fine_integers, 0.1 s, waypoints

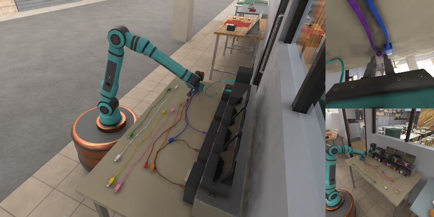R 769 133 18, 18 71 -68, -97 24 0, 21. Camera 773 -1183 783, -17 79 -60, 98 22 1
76950,13277,1835,-14863,19026,6473,2148

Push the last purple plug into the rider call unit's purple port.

77104,12337,1706,-14853,19034,6438,2148
